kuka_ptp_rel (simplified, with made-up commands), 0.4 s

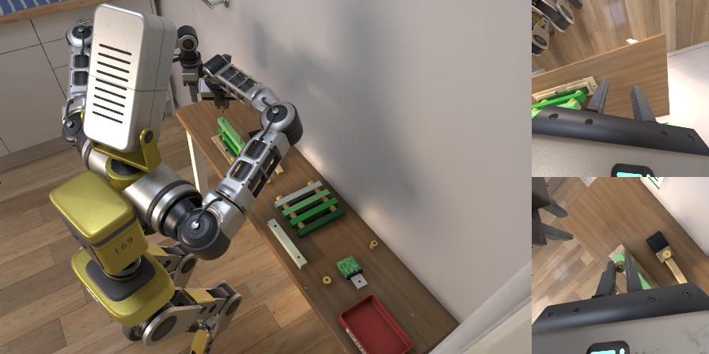R joints 109 -4 -97 80 -86 67 41, 455 158 181, 30 29 -91, 69 -72 0, 17. L joints 121 54 -121 95 107 -84 -11, 461 304 141, 0 0 -100, 72 69 0, 38. Torso joints 334. Base. Camera -201 -595 973, 50 43 -76, 67 -74 2

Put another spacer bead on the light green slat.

R: PTP_REL {A1 -2.58, A2 -0.09, A3 -2.47, A4 1.39, A5 -2.90, A6 -2.79, A7 1.89}
R: GRIP(0.1)
